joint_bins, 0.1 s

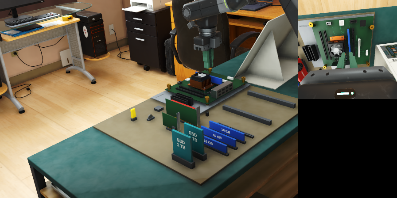R joints 6 53 54 0 73 -6, 694 -137 114, 0 0 -100, 0 -100 0, 11. Torso joints 475. Base. Camera -230 970 670, 69 -58 -43, -68 -73 -10

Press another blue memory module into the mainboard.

124 120 143 128 120 132 47 128 128 128 128
